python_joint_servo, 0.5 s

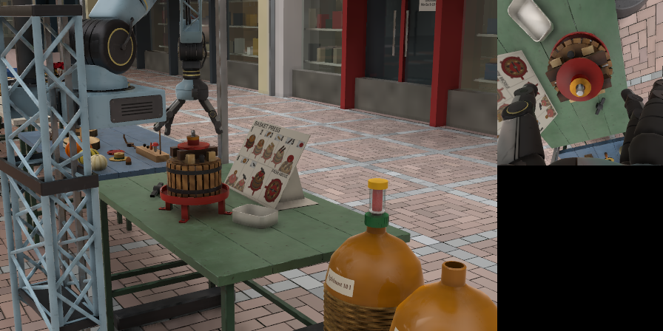R joints -23 46 21 106 -27 34 -90, 563 407 302, 0 0 -100, -88 48 0, 152, tips 0 -92 176, 30 125 157, 0 89 178, -30 125 157. Torso joints 701. Camera -624 -1579 707, 57 79 -23, 81 -58 -1
arm.servo_j([-0.405, 0.796, 0.361, 1.845, -0.471, 0.588, -1.577])
arm.gripper.move(0.152)
arm.move_thumb(0.000, -0.092, 0.176)
arm.move_index(0.030, 0.125, 0.157)
arm.move_middle(0.000, 0.089, 0.178)
arm.move_ring(-0.030, 0.125, 0.157)
torso.move(0.701)

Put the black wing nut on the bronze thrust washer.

arm.servo_j([-0.496, 0.852, 0.387, 1.700, -0.508, 0.714, -1.685])
arm.gripper.move(0.141)
arm.move_thumb(0.000, -0.085, 0.175)
arm.move_middle(0.000, 0.080, 0.178)
